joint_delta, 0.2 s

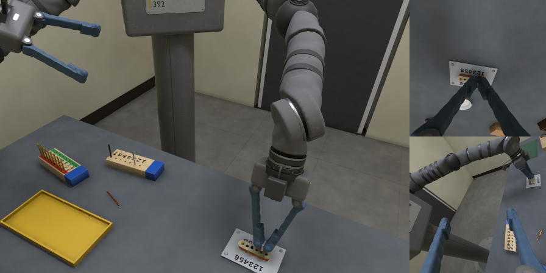R joints 13 57 8 118 -89 102 -55, 395 -238 315, 3 90 -43, 89 -22 -40, 124. L joints 78 5 -97 34 -105 69 147, 749 61 38, 22 -20 -96, 67 75 0, 3. Camera 1090 -145 548, -80 19 -57, 23 97 1

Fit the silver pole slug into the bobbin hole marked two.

L497498501496501498498497
